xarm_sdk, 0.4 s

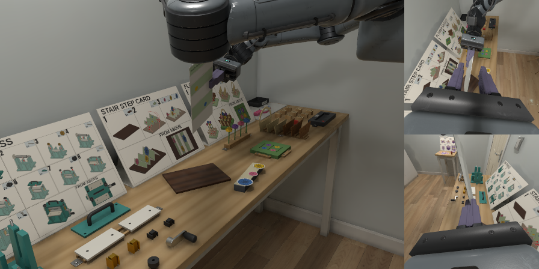R 543 61 1152, -1 94 -34, 97 9 23, 0. L 505 138 1275, 20 -78 -60, -97 -9 -22, 36. Base. Camera -124 979 1396, 57 -74 -35, -80 -60 -3
right.set_servo_cartesian([542.7, 61.0, 1151.7, 145.6, -65.6, 127.4])
right.set_gripper_position(0)
left.set_servo_cartesian([505.4, 137.8, 1275.4, -160.0, -50.7, -100.6])
left.set_gripper_position(326)
base.move(0.0, 0.0, 0.0)

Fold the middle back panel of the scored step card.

right.set_servo_cartesian([535.8, 40.9, 1165.6, 167.4, -73.9, 104.8])
left.set_servo_cartesian([523.6, 185.6, 1282.8, -177.4, -62.0, -89.7])
base.move(0.1, 0.1, 0.0)
